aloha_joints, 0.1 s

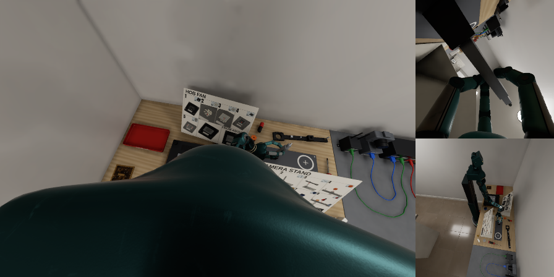R joints 19 10 67 -56 -80 65, 392 -347 969, 9 -100 0, 46 4 89, 9, tips 0 -5 150, 24 14 151, -5 3 151. Torso joints 819. Base. Camera 89 11 1691, 40 7 -91, 17 -99 0
[0.340, 0.183, 1.164, -0.979, -1.398, 1.127, 0.06, 0.000, -0.005, 0.150, 0.024, 0.014, 0.151, -0.005, 0.003, 0.151, 0.819, 0.000, 0.000, 0.000]

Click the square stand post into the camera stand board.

[0.345, 0.183, 1.155, -0.979, -1.387, 1.126, 0.25, 0.000, 0.025, 0.126, -0.016, -0.009, 0.120, 0.033, -0.019, 0.110, 0.819, 0.000, 0.000, 0.000]
